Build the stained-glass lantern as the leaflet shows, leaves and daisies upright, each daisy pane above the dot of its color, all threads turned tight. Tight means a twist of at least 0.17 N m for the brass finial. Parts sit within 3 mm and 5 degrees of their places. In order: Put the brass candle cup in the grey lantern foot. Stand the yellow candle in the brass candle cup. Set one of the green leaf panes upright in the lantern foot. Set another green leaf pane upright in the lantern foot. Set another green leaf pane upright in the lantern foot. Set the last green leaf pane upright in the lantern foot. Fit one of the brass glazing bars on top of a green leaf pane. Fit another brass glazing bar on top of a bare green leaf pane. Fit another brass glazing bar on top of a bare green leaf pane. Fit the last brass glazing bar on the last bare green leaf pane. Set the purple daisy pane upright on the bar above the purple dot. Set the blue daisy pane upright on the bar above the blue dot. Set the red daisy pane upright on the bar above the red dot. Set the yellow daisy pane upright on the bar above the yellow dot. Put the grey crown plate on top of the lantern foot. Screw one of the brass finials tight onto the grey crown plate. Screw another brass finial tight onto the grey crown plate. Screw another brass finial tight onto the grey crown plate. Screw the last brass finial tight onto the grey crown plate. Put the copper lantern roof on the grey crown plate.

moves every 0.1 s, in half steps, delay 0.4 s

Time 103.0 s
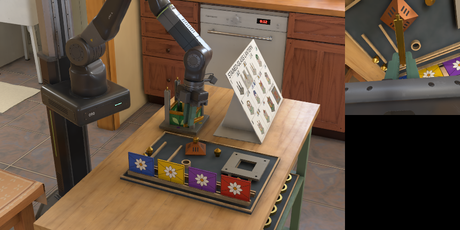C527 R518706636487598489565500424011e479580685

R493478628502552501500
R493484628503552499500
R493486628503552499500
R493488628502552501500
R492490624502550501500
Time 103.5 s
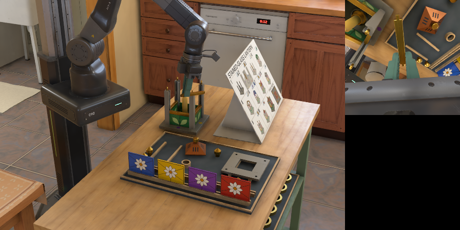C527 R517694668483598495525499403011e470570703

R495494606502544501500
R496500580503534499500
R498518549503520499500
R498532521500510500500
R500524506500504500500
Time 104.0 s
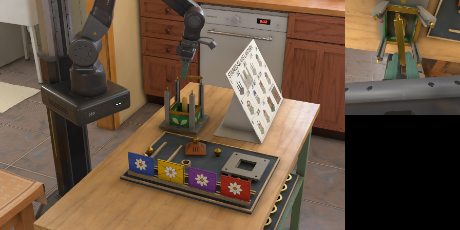C527 R515690702483598503478499402011e463566716

hold
R498498499
hold
hold
hold
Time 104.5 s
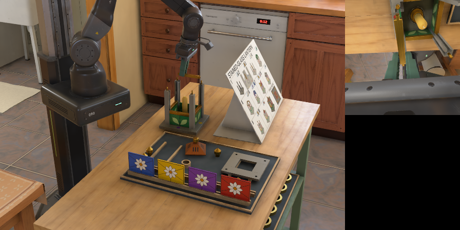C527 R515695714483598506462500408011e465567720

R499500497
hold
hold
hold
hold
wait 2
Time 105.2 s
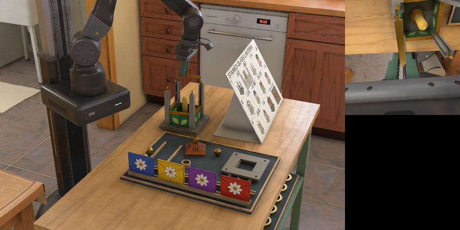C527 R515695714484598507462500408011e465567720

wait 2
R496514499
R496528499
R499530497
R499526497
R498534499
R498546499
R498560499
R498570499
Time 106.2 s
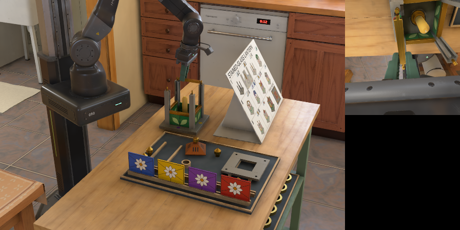C527 R515700714484598507462500408011e469569720

R498570499
R498562499
R498546499
R498528499
R498512499
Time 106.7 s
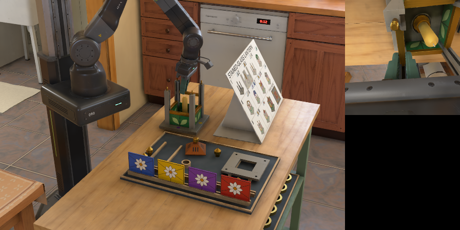C527 R515716714483598507462500408011e480576722

hold
hold
R498502499500500500513
hold
hold
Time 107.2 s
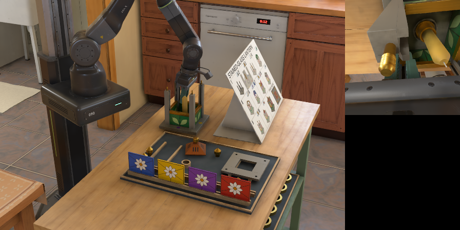C527 R515725714484598507462500408011e489582722

hold
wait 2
R498478499
R498446499
R500416496
R503398488
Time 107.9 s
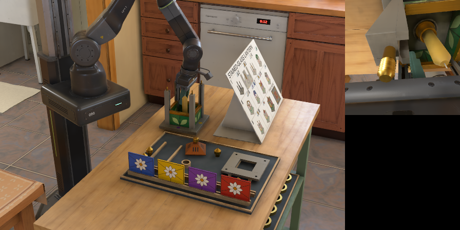C527 R515725714484598507462500408024e489583722

R510394469500502500496
R519402445
R528422427
R534446414
R532466412
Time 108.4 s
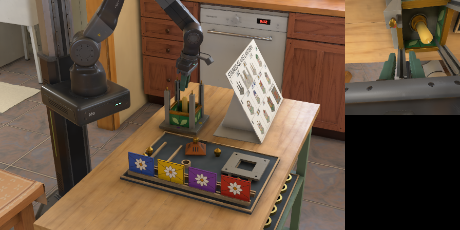C527 R516706712484598507462500408024e477573720

R530480417
R528488412498502499500
R527494392499502497500
R522500378
R517506374497500497500
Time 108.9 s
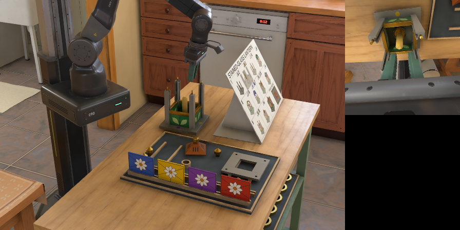C527 R524690691484598507461500408020e469569711

R511512373496502494500
R504514375496502494500
R500518373496502494500
R498522374496500494500
R492526377497500492500
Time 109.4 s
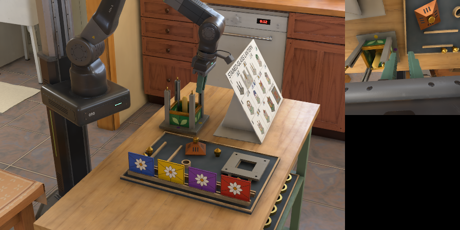C527 R530690661486599506460500408020e476575698

R490526378497502492500
R489526375496502494500
R489528375496502494500
R490530378497502492500
R490528378495500491500
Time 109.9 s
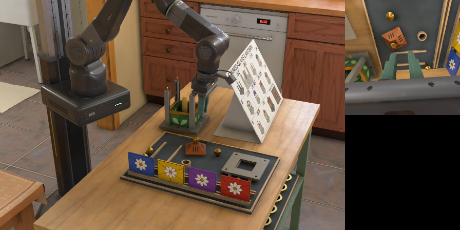C527 R530696627492600504459501409020e480583679

R490526384494500493500
R489526397496502494500
R493532424
R496540460
R500534489
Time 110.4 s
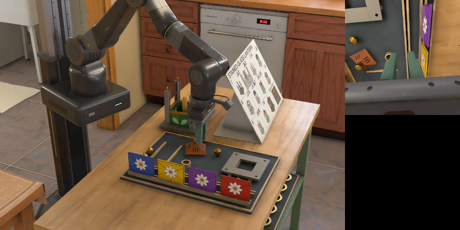C527 R527704593497600502458500409020e482597659

hold
R499500502
hold
hold
hold
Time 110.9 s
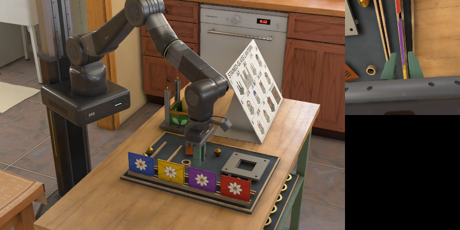C527 R526713579499600501457500410020e483609648

hold
R499498504
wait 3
R499520502
R499542502
R497546501
R498536499
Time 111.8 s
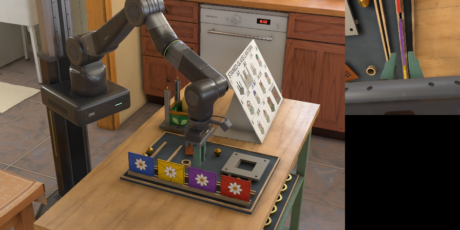C527 R526713580499600500457500410020e483609648

R497528501
R499524502499500497480
R499512502
hold
hold
